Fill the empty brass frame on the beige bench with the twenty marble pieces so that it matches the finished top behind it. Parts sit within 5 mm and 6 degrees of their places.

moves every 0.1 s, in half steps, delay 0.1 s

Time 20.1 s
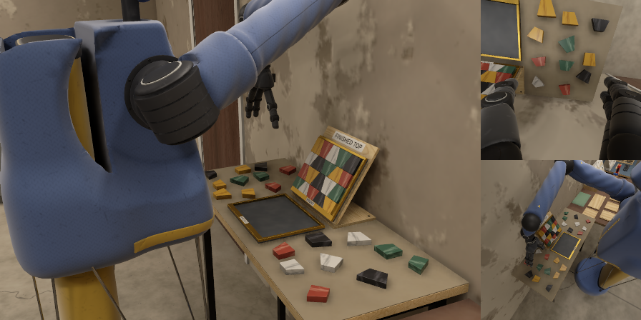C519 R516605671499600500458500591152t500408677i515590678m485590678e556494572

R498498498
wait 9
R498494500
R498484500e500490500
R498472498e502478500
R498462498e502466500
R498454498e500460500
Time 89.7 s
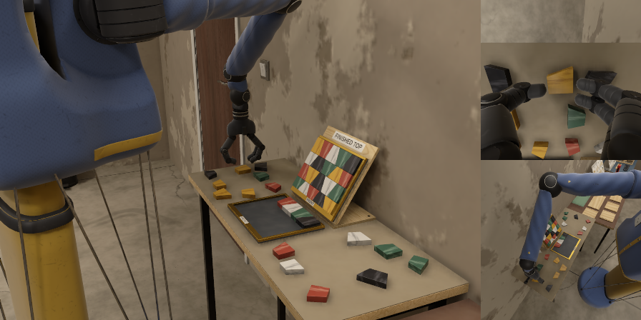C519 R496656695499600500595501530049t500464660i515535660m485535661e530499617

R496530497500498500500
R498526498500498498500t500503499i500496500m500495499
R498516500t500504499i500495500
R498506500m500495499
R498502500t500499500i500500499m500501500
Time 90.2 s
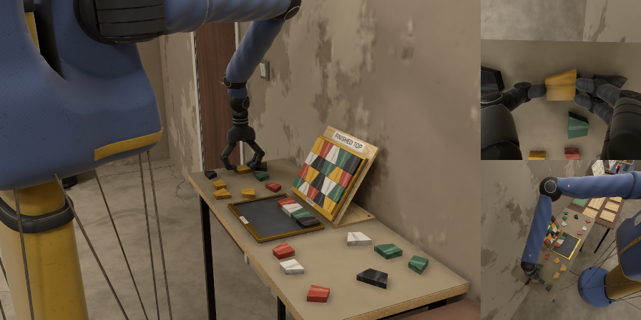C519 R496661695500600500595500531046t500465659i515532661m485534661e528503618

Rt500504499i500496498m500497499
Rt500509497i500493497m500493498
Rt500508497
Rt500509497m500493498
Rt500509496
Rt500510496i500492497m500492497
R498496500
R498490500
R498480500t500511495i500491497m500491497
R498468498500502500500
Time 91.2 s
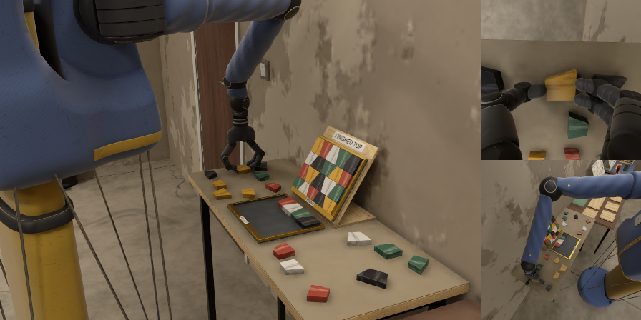C519 R496661695500600500595500531046t500465659i515532660m485534660e529502618

R500460492500510500500t500512495i500490497m500490497
R504458480500520500500
R509464463500540500500
R515472446500560500500
R520482431500576502500
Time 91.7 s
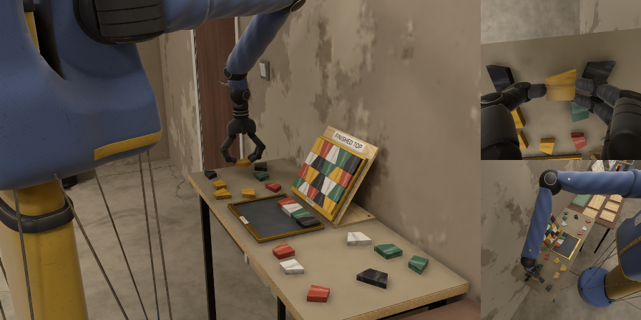C519 R498651689500600501600500509045t500465659i515532660m485534660e538497610

R524490421500588502500
R525496415498594500500
R525498415498596500500
R525498417500596500500
R525498417500594500500e556534424
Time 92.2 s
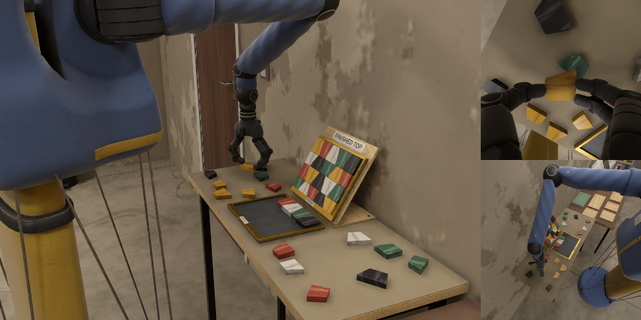C519 R505650668500600501574501432045t500465659i515532660m485534660e557505589

R525498417498594500500e550530424
R523498417498594502500e549532418
R523498417500594502500e546532415
R524500419498594500500e541528418
R524498419498596500500
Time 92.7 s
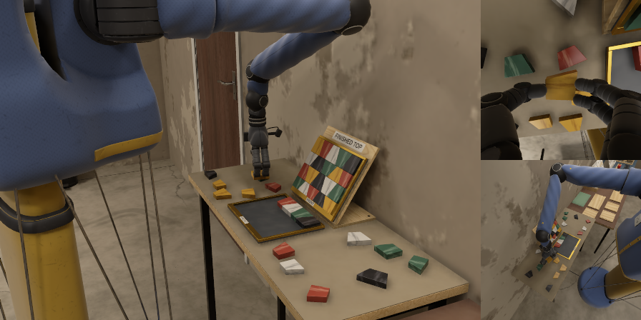C519 R512650646499600501495501400045t500465659i515532660m485532660e570513567

R524496419498596500500
R525498417498594500500
R522498419498592500500e528522414
R518498430500580500500e522516423
R515502444500564500500e515514438
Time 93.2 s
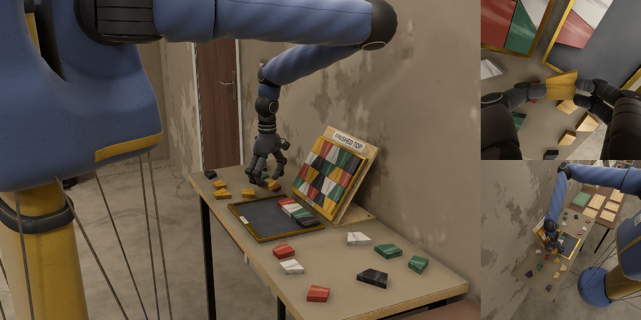C519 R519650624500600501420500440045t500465659i515532660m485533660e578519543

R509506463498542500500
R504508478498526500500
R502508490498512500500
R498508498500504500500
R498506500
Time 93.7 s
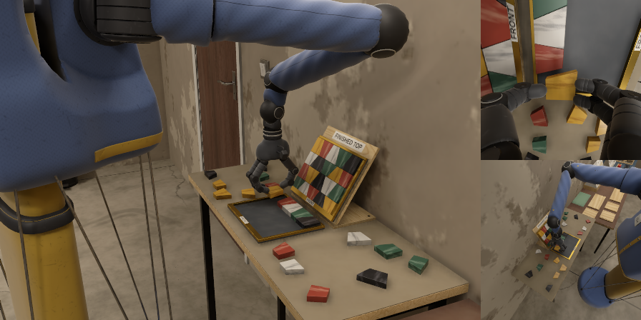C519 R521652617500600500406500465045t500465659i515532660m485533660e579522537

R498504500
R496502499
hold
hold
Rt500513494i500489495
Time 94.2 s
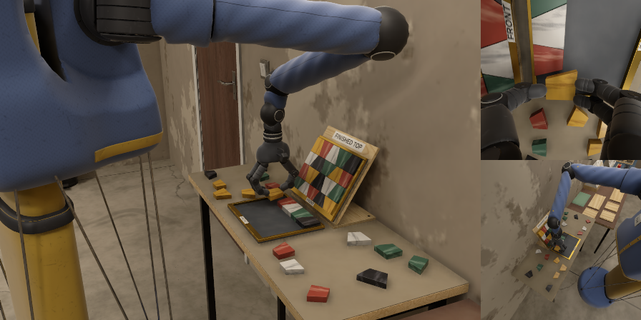C519 R521654617499600500406500465045t500465659i515532660m485533660e579522537

hold
hold
hold
R498496502
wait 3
R498508502500502500500
R497518504500504500500
R497522504
R498518502
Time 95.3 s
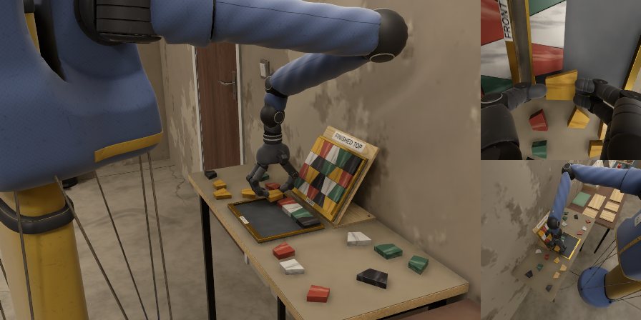C519 R521656617499600500406499467045t500465659i515532660m485533660e578525538

R498512500
R498506500
hold
hold
hold
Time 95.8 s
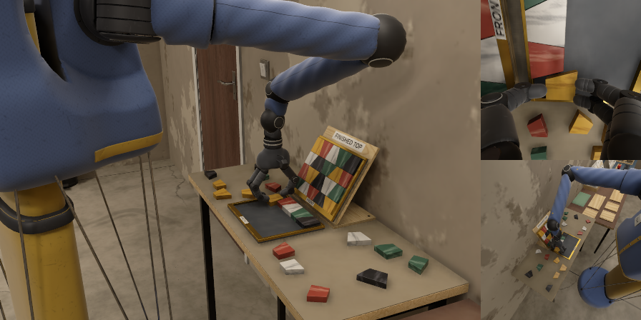C519 R521659617499600500406500467045t500465659i515532660m485533660e578526538

Rt500506497i500494498m500496499
R496496499501500496500t500500501i500499500m500499500
R495492497505498485500t500499502i500502500m500502500
R495490497510496471500t500498503
R500490500511498466500e489494545
R507492506511500466500t500500499i500503501m500502501e488494551
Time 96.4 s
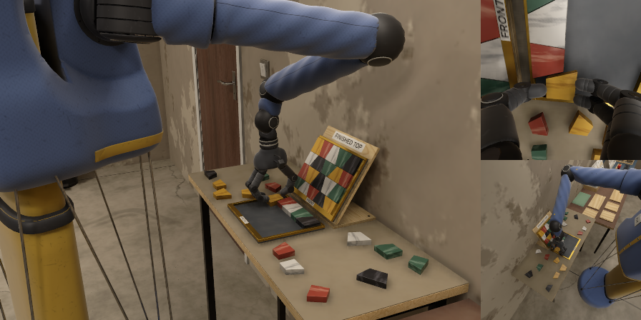C519 R521658617513599505407514466047t500464661i515533660m485534660e577525544

R514494509510500469500
R518494510509500477500
R514494509i500501501
R511496506501500496500
R505498503
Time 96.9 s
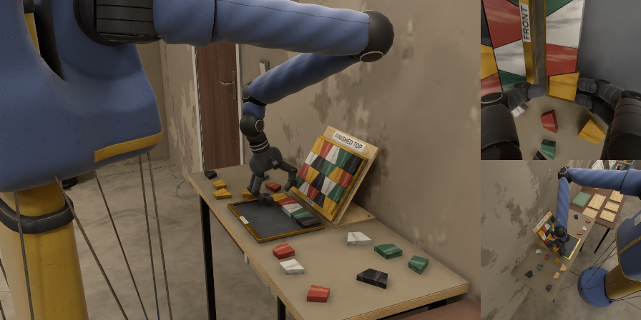C519 R526657619531594512411533468049t500464660i515536662m485535661e575525550

hold
hold
R485486495496500509500m500500501
R474476489492502521500i500499500m500499500
R481470484493510527500t500502499i500497499m500498499
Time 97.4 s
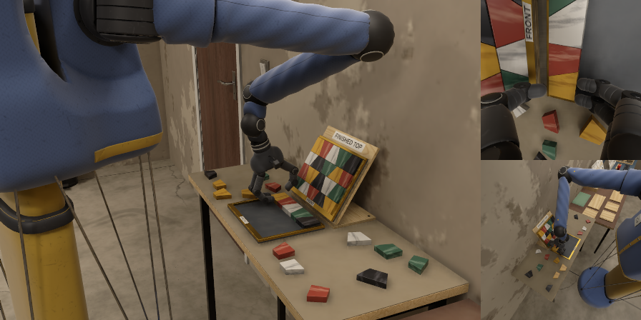C519 R525656618527596510410529467049t500464660i515536662m485536661e576523547

R495472474494520529500t500504498i500496499m500496498
R505476456496538530500t500501500i500499500m500499500
R507482436496554528500t500503498i500497499m500497499e521498396
R509488416498568522500t500499500i500500499m500501500e519498385
R510492402497578514500t500499500m500500499
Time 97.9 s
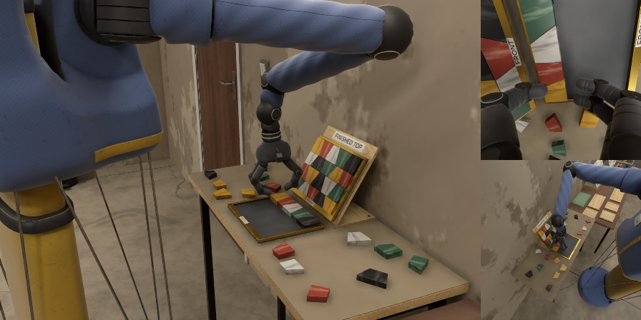C519 R524650607504600502400504498043t500467658i515533661m485533660e582521524

R509496396498584508500m500501500
R509498396499584504500
R509498396500584502500e495504381
R508498398498584500500e495496383
R508498398498584500500e488500379
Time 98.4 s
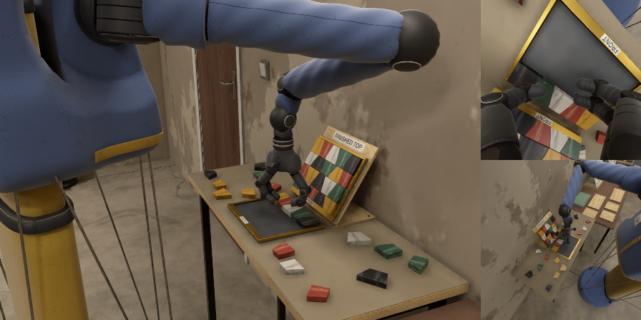C519 R527650579500600501427499568045t500466659i515533660m485533660e582523493

R509498396500582500500e479500373
R509498396500582500500e473496370
R509498396500584500500e467490371
R508496398498584500500
R508496398498582500500
